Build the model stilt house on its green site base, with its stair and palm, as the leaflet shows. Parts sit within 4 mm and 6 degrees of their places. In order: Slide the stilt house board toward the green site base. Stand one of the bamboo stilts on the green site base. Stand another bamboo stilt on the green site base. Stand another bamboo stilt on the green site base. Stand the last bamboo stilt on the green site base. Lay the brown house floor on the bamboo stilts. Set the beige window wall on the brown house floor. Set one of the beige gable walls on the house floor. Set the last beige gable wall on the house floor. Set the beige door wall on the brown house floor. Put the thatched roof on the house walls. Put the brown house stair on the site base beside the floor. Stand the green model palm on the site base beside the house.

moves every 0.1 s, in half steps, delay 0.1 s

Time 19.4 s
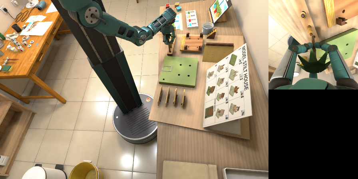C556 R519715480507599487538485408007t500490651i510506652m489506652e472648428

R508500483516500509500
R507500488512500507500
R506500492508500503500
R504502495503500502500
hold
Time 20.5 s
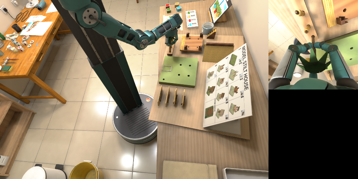C556 R521715477500600500538500408007t500490652i510506652m489506652e474650423

R495502504496500495500i489495494m511495494
Ri489495494m512495494
Ri489495494m512495494
Ri488495494m511495494
Ri488495494m511495494
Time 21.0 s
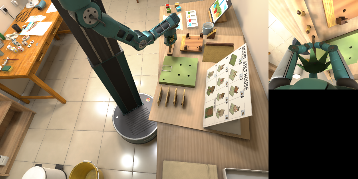C556 R520715477503600498538497408007t500490652i510506652m489506652e472651423

R498502499t500504498i491496495m509496495
Rt500501500i497499499m503499499
Rt500499500i501500500m499500500
Rt500499500i501501500
Rt500498500i502501500m499501500
Rt500497500m498501500
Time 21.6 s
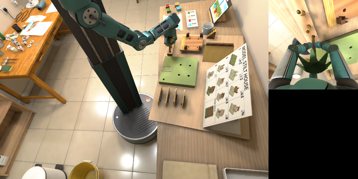C556 R520715477503600498538497408010t500488652i512507652m488507652e472651423

Rt500493500i505503500m495503500
Rt500488500i510505500m490506500
Rt500484500i514508500m487508500
Rt500482500i516509500m484509500
Rt500482500i516510500m484509500
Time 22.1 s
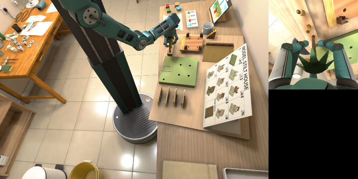C556 R520715477503600498538497408043t500470652i526515652m475515652e472651423

Rt500482500i517510500m484510500
Rt500483500i516509500m484509500
Ri510506500m489506500
hold
hold
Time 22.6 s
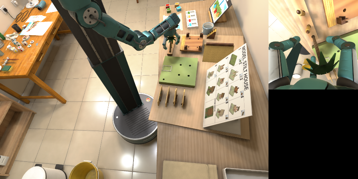C556 R520715477503600498538497408087t500448652i545526652m455526653e472651423

hold
hold
R505500496508500503500
R509500492514498508500
R512502487517498510500
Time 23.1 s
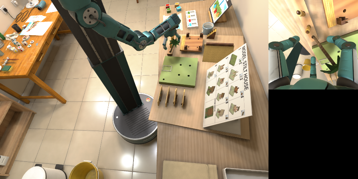C556 R521715477500600502539502408089t500448652i545526652m454526652e473651422

R512502487517498510500
R511502486517498510500
R509500484518498509500
R510500483520498510500
R510502480519498512500
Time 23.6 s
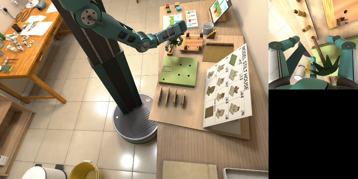C556 R523716473491598519539521410089t500448652i545526652m454526652e478650417

R510502477517498510500
R507502478516498509500
R504500485511500506500
hold
hold
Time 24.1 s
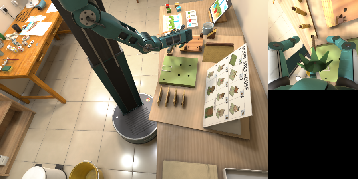C556 R525716469485594529538533414089t500448652i545526652m454526652e481648414

hold
hold
hold
Rt500506500i495497500m505497500
Rt500511500i490494500m510494500
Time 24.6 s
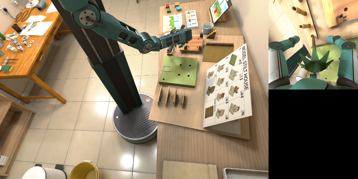C556 R525716469485594529538533414088t500448652i545526652m454526652e481648414

R500500500t500512500i490494500m510494500
Rt500512500i490494500m510494500
Rt500511500i490494500m510494500
Rt500511500i490494500m511494500
Rt500511500i490494500m511494500
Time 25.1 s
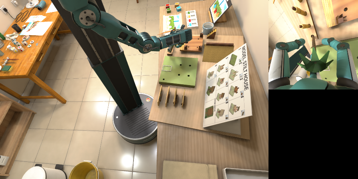C556 R525716469485594529538533414050t500468652i529517652m471517653e481648414

Rt500511500i490494500m511494500
Rt500511500i489494500m511494500
Rt500503500i497498499m503498499
Rt500504498i494496497m507496497
Rt500502500i498499500m502499500
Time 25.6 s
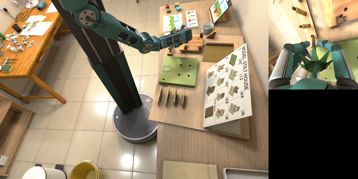C556 R525716469485594529538533414025t500479652i518511652m482510652e481648414

Rt500503501i498499501m503498501
Rt500502501i498499501m502499501
Ri498499499m503498499
Rt500507497i491495496m509495496
Rt500501500i499499500m501499500
Rt500505498i494497498m506497497
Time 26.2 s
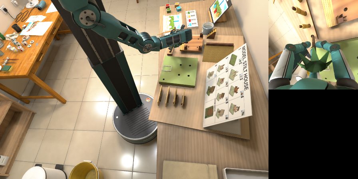C556 R525716469485594529538533414010t500486651i512507650m490506651e481648414

R497500500498500499500t500506497i493496496m507496496
R496500502498498496500t500506497i493496496
R489498504496500489500t500504499i495497498m505497498
R484498505493502482500m504498498
R475498506492502477500t500503499i496498498
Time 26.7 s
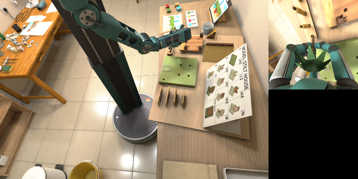C556 R523716470490596527540529413008t500487651i511506650m491505650e476652413

R472498507492502474500t500502499i497498499m502499499
R472498507492504474500t500501500i499499500m501500500
R473500510492504474500t500499500i501500500m500500501
R476502509492502474500m499501501
R477504508492502474500i501501500
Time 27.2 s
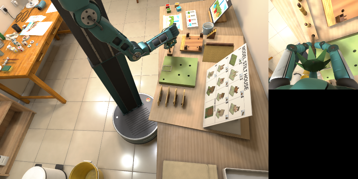C556 R518715472510597520542514410009t500486652i511506651m490506651e462659411

R480502507493502480500
R484502505495502486500
R492500504499502492500t500501500i499499500
Rm501500499
hold
